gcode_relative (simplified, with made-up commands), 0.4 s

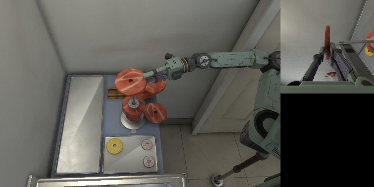R 709 138 364, 48 87 -8, -5 -6 -100, 15. Base. Camera 388 591 1089, 33 -43 -84, -75 -66 4

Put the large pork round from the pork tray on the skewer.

G91 G1 X7.6 Y-18.5 Z-25.4 A4.4 B-3.3 C5.5 S12.3
